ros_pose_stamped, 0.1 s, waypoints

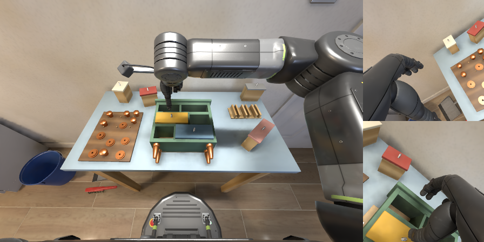R 477 50 154, -1 1 -100, 100 10 0, 66, tips 15 6 124, 23 87 126, 7 87 126, -10 40 65, -21 39 60. L 329 420 367, 0 0 -100, -100 0 0, 96, tips 15 12 123, 21 -106 124, 4 -106 125, -13 -107 122, -28 -104 102. Base. Head 0 46. Camera 132 3 469, 60 0 -80, 0 -100 0
right_pose: {position: {x: 0.4772, y: 0.0502, z: 0.1543}, orientation: {x: -0.671, y: -0.741, z: -0.002, w: 0.005}}
right_gripper: {position: 0.0664}
right_thumb: {thumb_x: 0.0151, thumb_y: 0.0059, thumb_z: 0.1244}
right_index: {index_x: 0.0235, index_y: 0.0870, index_z: 0.1256}
right_middle: {middle_x: 0.0068, middle_y: 0.0874, middle_z: 0.1257}
right_ring: {ring_x: -0.0096, ring_y: 0.0400, ring_z: 0.0652}
right_little: {little_x: -0.0214, little_y: 0.0389, little_z: 0.0596}
left_pose: {position: {x: 0.3286, y: 0.4197, z: 0.3670}, orientation: {x: 0.707, y: -0.707, z: 0.001, w: 0.001}}
left_gripper: {position: 0.0960}
left_thumb: {thumb_x: 0.0151, thumb_y: 0.0120, thumb_z: 0.1231}
left_index: {index_x: 0.0211, index_y: -0.1056, index_z: 0.1242}
left_middle: {middle_x: 0.0040, middle_y: -0.1062, middle_z: 0.1253}
left_ring: {ring_x: -0.0126, ring_y: -0.1069, ring_z: 0.1215}
left_little: {little_x: -0.0281, little_y: -0.1044, little_z: 0.1022}
base: {forward: 0.0000, left: 0.0000, turn_left: 0.000}
head: {pan: 0.001, tilt: 0.800}

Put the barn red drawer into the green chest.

right_pose: {position: {x: 0.5364, y: 0.1005, z: 0.1535}, orientation: {x: -0.675, y: -0.738, z: -0.007, w: 0.004}}
right_gripper: {position: 0.0669}
right_thumb: {thumb_x: 0.0152, thumb_y: 0.0051, thumb_z: 0.1244}
right_index: {index_x: 0.0244, index_y: 0.0872, index_z: 0.1256}
right_middle: {middle_x: 0.0067, middle_y: 0.0880, middle_z: 0.1257}
right_ring: {ring_x: -0.0096, ring_y: 0.0400, ring_z: 0.0649}
right_little: {little_x: -0.0210, little_y: 0.0391, little_z: 0.0585}
left_pose: {position: {x: 0.3284, y: 0.4194, z: 0.3671}, orientation: {x: 0.707, y: -0.707, z: 0.000, w: 0.001}}
base: {forward: -0.0002, left: -0.0003, turn_left: 0.000}
head: {pan: 0.006, tilt: 0.799}
